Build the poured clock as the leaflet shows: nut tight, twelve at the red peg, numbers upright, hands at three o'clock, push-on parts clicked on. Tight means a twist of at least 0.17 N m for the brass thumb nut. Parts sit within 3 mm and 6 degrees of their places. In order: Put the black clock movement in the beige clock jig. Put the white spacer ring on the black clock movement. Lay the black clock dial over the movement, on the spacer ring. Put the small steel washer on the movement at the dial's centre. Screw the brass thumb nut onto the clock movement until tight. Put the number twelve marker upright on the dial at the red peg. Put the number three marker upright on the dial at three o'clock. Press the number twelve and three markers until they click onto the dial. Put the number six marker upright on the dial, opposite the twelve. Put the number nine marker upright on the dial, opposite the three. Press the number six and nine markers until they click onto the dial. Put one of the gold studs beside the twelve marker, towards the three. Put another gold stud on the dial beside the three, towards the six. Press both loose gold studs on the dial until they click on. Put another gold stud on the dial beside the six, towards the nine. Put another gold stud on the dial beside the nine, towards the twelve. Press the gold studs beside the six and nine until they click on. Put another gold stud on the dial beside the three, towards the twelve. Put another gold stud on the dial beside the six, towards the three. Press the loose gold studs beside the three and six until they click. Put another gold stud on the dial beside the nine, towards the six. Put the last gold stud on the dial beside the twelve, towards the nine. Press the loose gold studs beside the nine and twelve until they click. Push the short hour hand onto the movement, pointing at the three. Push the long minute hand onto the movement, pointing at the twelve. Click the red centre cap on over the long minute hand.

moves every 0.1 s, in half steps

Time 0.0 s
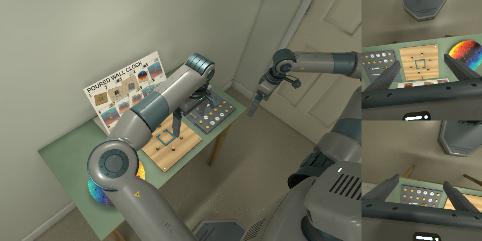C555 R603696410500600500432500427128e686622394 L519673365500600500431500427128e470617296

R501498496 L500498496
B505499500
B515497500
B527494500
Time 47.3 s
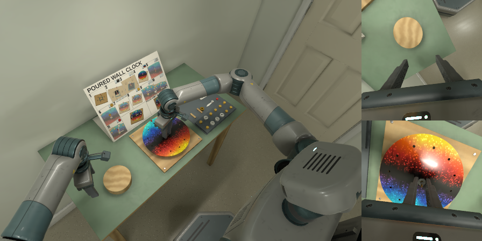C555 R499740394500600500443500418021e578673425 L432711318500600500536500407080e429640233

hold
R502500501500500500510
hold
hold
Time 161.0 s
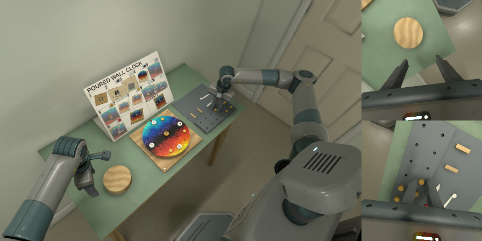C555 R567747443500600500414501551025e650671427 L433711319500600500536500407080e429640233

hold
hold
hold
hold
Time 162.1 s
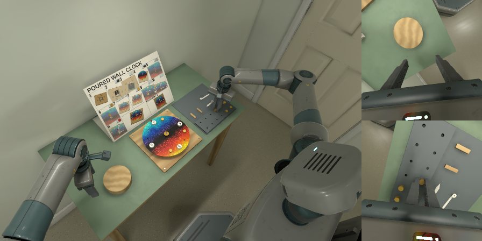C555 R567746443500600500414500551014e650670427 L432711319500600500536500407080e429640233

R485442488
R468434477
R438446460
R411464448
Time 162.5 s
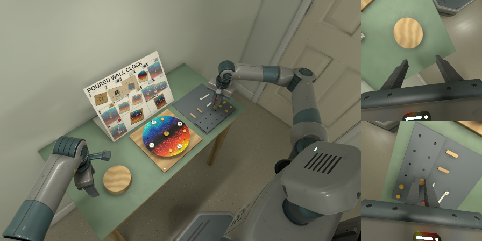C555 R562736440500600501414500551014e646668429 L433711319500600500536500407080e429640233

R396484436498500499500
R388490433e386506519
R388492433
R388492433
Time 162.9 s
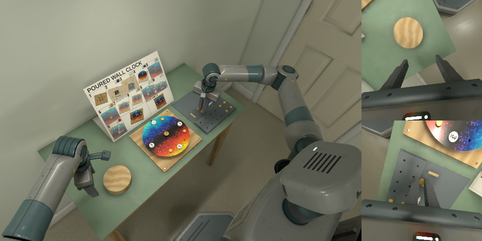C555 R545734430501600500414501551014e627669432 L432711319500600500536500407080e429640233

R389494431
R389494431
R388492433
R388492433
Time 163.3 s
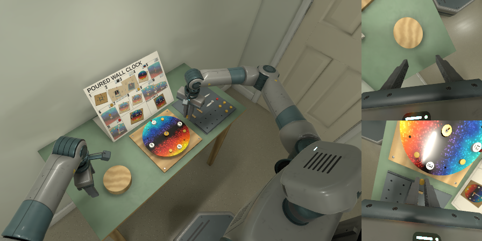C555 R522733417501600500414501551014e606671432 L432711319500600500536500407080e429640233

R388492433
R389494431
R389494431
R388494433e381494460
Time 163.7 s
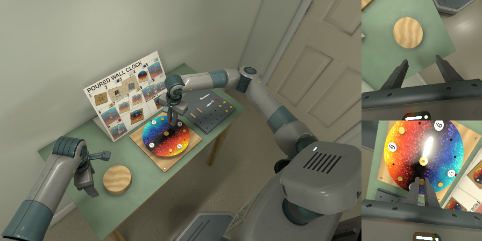C555 R502732405501600499414501551014e584671427 L432711318500600500536500407080e429640233

R390492434
R391494436
R405498441
R422506452
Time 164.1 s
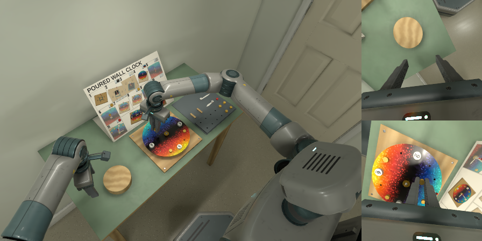C555 R483732394501600499414501551014e563670419 L432711318500600500536500407080e429640233

R452518469
R478528485
R495524496
hold
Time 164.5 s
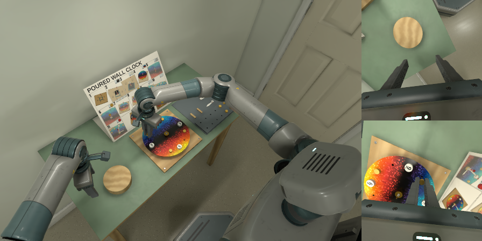C555 R476736390501600500414501551014e557672415 L432711318500600500536500407080e429640233

R503502499
hold
hold
R502498501
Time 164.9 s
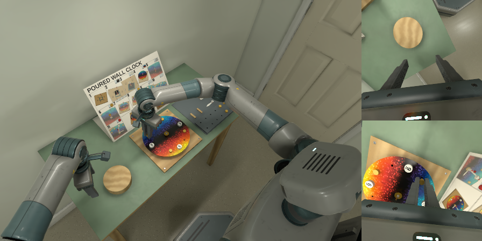C555 R476736389500600500414500551014e557672415 L432711318500600500536500407080e429640233

hold
R501500498
R498504493
R497508490
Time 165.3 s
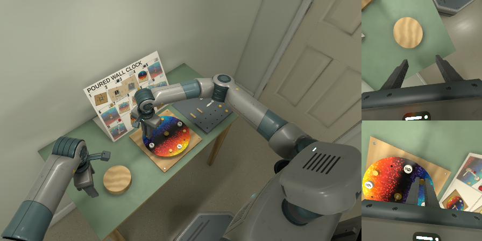C555 R475737389500600500414500551014e557673414 L432711318500600500536500407080e429640233

R498510493
R501512496
R503514499
R504514500
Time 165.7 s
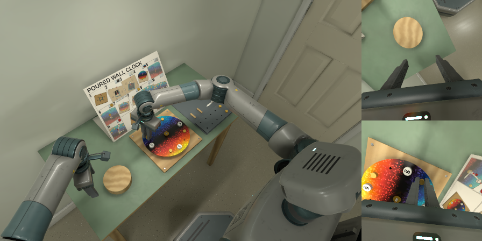C555 R475739388500600500414500551014e556674414 L432711318500600500536500407080e429640233

hold
hold
hold
R502500501500500500511
hold
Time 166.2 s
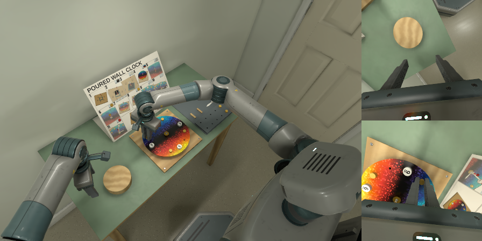C555 R475740388500600500414500551024e556675414 L432711318500600500536500407080e429640233

hold
hold
R503494499
R503484499
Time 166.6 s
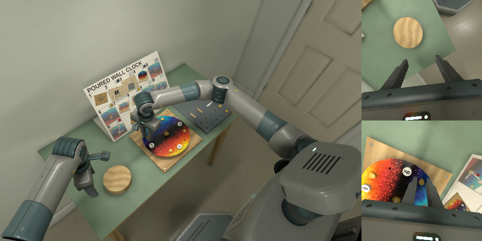C555 R475740388500600500414500551025e556675414 L432711318500600500536500407080e429640233

R505472498500500500540
R515470493500500500540
R529474485500500500540
R553484473500500500540
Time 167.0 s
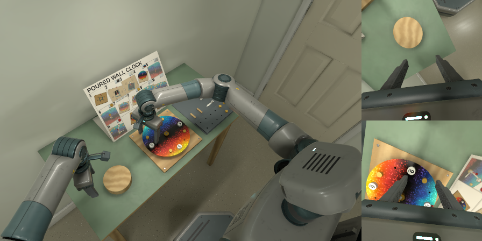C555 R478736387500600500414500551097e557672415 L432711318500600500536500407080e429640233

R570492462500500500540
R570500460500500500518
R557508468
R535518481
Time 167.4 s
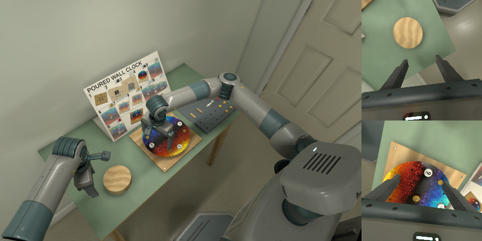C555 R489736380500600501414499551124e564673419 L432711318500600500536500407080e429640233

R516528491
R505530498
R502530501
R504538500
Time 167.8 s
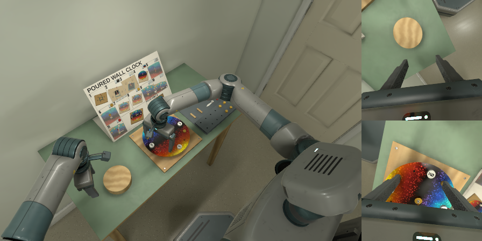C555 R490738380500600501414499551123e565675419 L433711318500600500536500407080e429640233

R504546500
hold
R504546500
hold
hold
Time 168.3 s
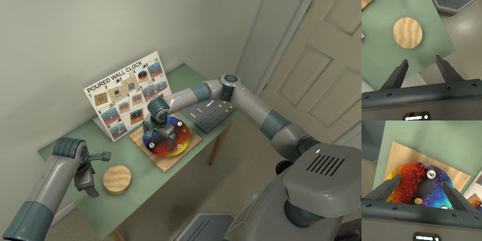C555 R490738380500600500414500551123e565676419 L433711318500600500536500407080e429640234

R504530500
R504510501
R507476505
R515444510500502500460
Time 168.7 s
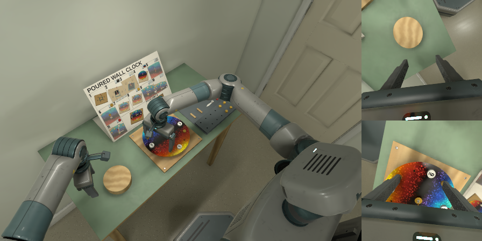C555 R490737380501600500414500551124e565675419 L432712319500600500536500407080e429641233

R538426529499506502460
R564436545500510500460
R583466563500514500460
R594492575498516499460
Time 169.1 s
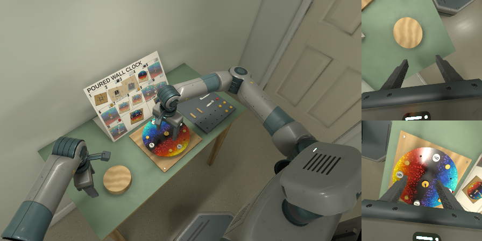C555 R501727389500600500417500556083e574669424 L432711318500600500536500407080e429640233

R598504581500518500460
R601508585500518500500
R602508583501518498465
R602508583501518498500
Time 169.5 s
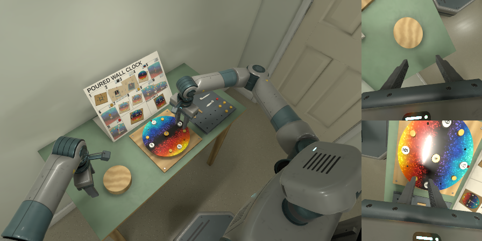C555 R518729404500600500424500565024e596670431 L432711318500600500536500407080e429640233

R602508581501518498500
R602508581500518500500
R600508580500516500500
R600508582500516500500
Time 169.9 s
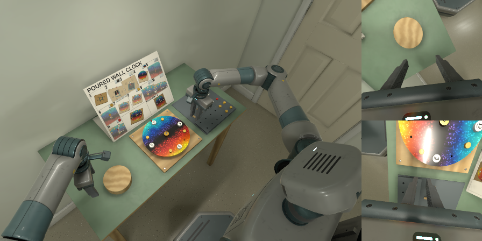C555 R536730418499600500432500573024e617670433 L432711319500600500536500407080e429640233

R600508582501518498500e603492493
R602510583501518498500e602490489
R600508580501518498500e599486486
R600508580500518500500
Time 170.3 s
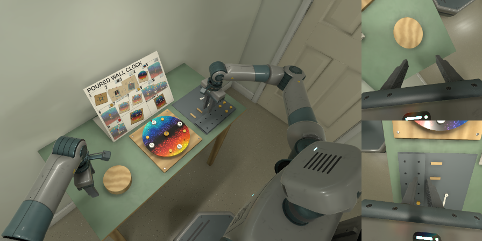C555 R553732433500600500440500580024e636668431 L432711319500600500536500407080e429640233

R600506582500518500500
R598508579500518500500
R587512571501516498500
R573516557503512499500
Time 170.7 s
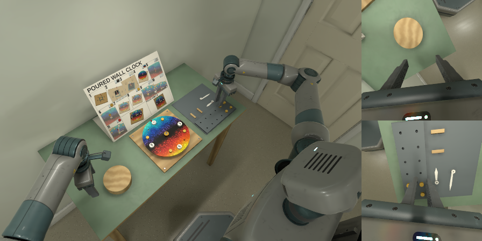C555 R568734445500600499448501585024e652667427 L433711319500600500536500407080e429640233

R546526536503508499500
R525532518
R509524505
R502512501500500500500
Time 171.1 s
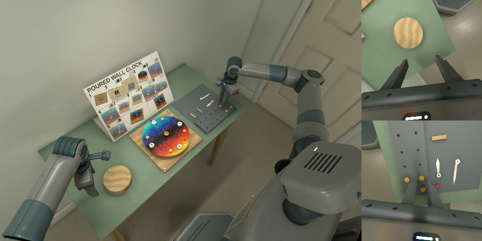C555 R575739450500600500451500587024e656668425 L432711319500600500536500407080e429640233

hold
hold
hold
R500512496
R500528496
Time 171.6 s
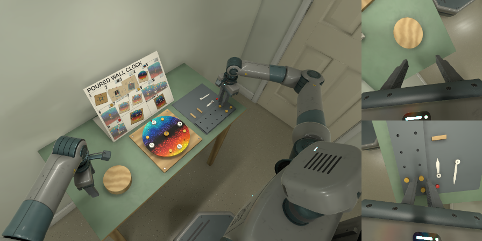C555 R574741450500600500451500587024e656668425 L433711319500600500536500407080e429640233

R500538494
R501534496
R501522498
hold
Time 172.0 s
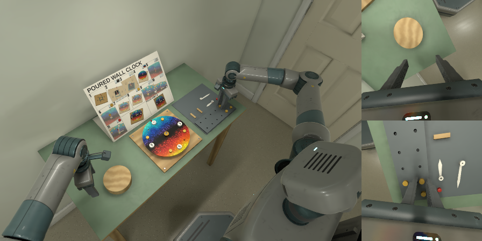C555 R574746450500600500451500587024e656670425 L433711319500600500536500407080e429640233

hold
R501498498500500500482
hold
hold
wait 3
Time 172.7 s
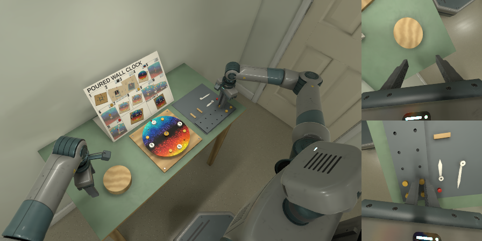C555 R574746450500600500451500587014e655670425 L433711319500600500536500407080e429640233

R499480497
R496462494
R479444488
R457440478
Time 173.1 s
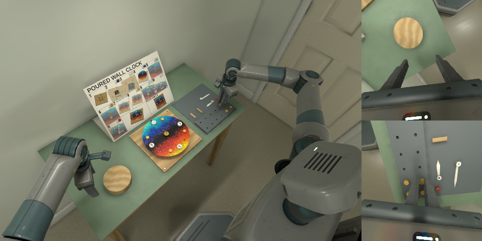C555 R572740449500600500451500587014e655669425 L433711319500600500536500407080e429640233

R424452463e436492523
R401472450
R385486442
R379490440
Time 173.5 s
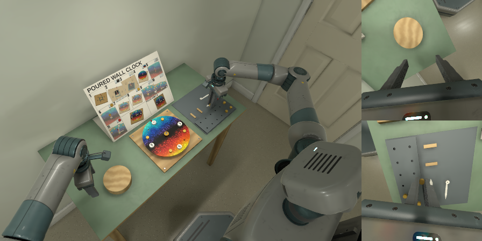C555 R555735441501600500451501587014e642669430 L432711319500600500536500407080e429640233

R379490440
R379488440
R379488440
R379490440501500503500
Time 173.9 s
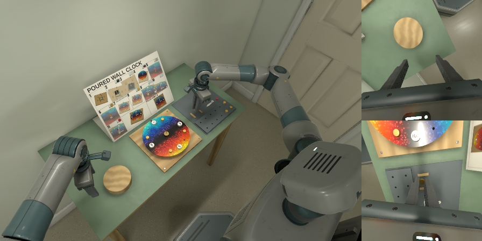C555 R533734431501600500451501587014e621671433 L432711319500600500536500407080e429640233

R379490440
R383490441e376498490
R392492447
R408496455
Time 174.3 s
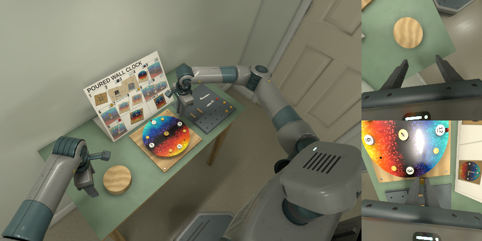C555 R513732421500600500451500587014e599671431 L432711318500600500536500407080e429640233

R439510469
R468522482
R490520492
R499510497
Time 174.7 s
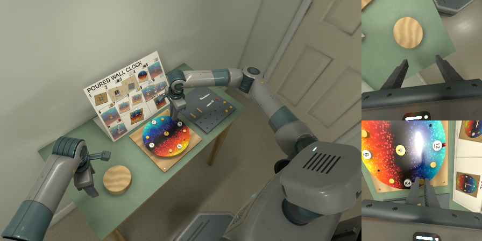C555 R506736418500600500451500587014e591673429 L432711318500600500536500407080e429640233

hold
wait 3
R502498501
R504498501
hold
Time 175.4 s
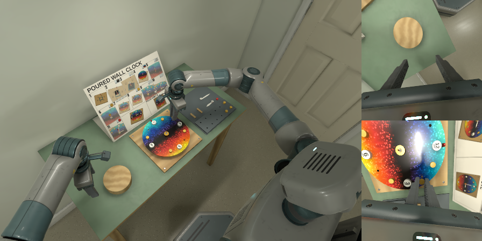C555 R506736418500600500451500587014e591673429 L432711318500600500536500407080e429640233

hold
hold
R496504494
R488508491
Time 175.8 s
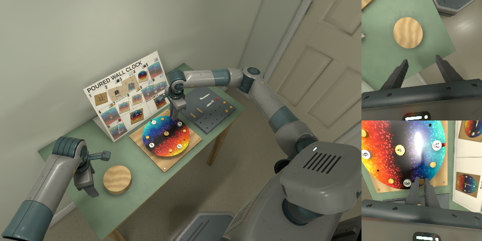C555 R506736418500600500451500587014e591673429 L432711318500600500536500407080e429640233

R490512492
R495512496
R501514498
R503514499
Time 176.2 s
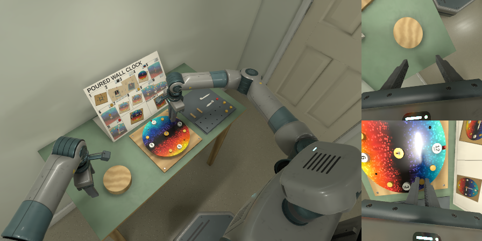C555 R505739417500600500451500587014e589674429 L432711318500600500536500407080e429640233

R503510499
hold
hold
R503500499500500500511
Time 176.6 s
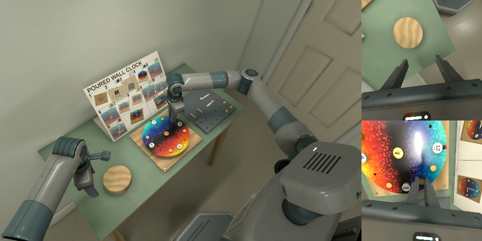C555 R505740417500600500451500587014e590675429 L432711318500600500536500407080e429640233

hold
hold
hold
R501494498
R501482498
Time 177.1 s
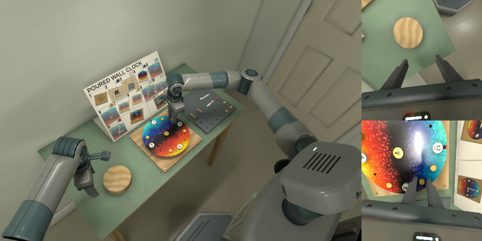C555 R505740417500600500451500587025e590675429 L432711318500600500536500407080e429640233

R504466500
R521452506
R542448513
R573462523
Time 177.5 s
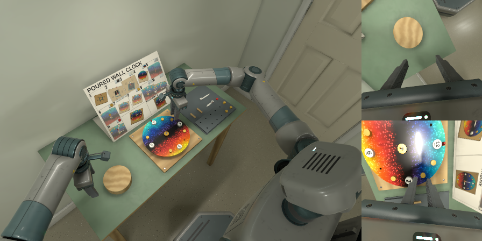C555 R509732419499600500451500587025e592672430 L432711318500600500536500407080e429640233

R598482530
R617500535
R623506537
R625508538
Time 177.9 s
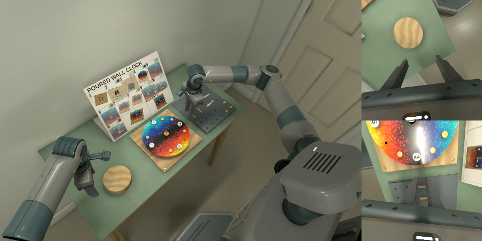C555 R529732425499600500451499587025e611671433 L432711319500600500536500407080e429640233

R625506538
R623506537
R623506537
R623506537
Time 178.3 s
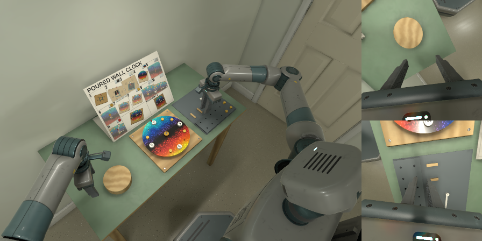C555 R551733432499600500451499587025e634670431 L432711319500600500536500407080e429640233

R625508536
R625508536
R621506536
R610506532
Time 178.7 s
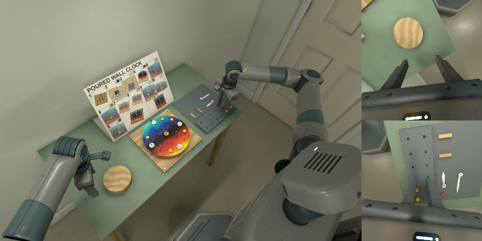C555 R572735439499600500451500587025e655668426 L433711319500600500536500407080e429640233

R592508528
R562518517
R535526509
R512520502501500498500
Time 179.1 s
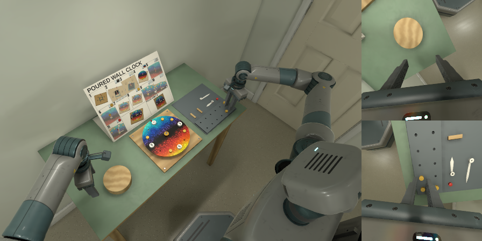C555 R583738442499600500451500587025e665666421 L433711319500600500536500407080e429640233

R504510500
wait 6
R499496497
hold
hold
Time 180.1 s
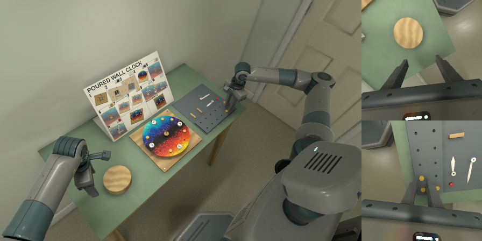C555 R583739442500600500451500587025e665667421 L433711319500600500536500407080e429640233

hold
R499514497e492500504
R500530496e492502504
R500538496
R501536498
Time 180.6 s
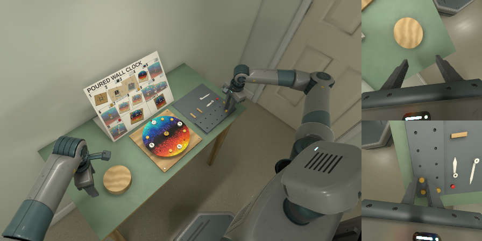C555 R583743441500600500451500587025e665667421 L433711319500600500536500407080e429640233

R501522498
R501510498
hold
R501498498500500500481
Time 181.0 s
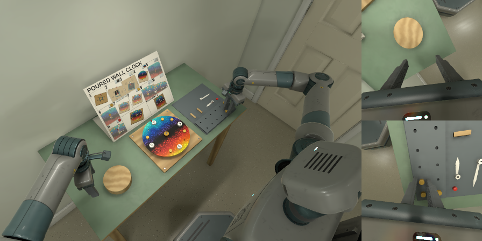C555 R583747442500600500451500587025e665668421 L433711319500600500536500407080e429640233

hold
hold
hold
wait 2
R501482498
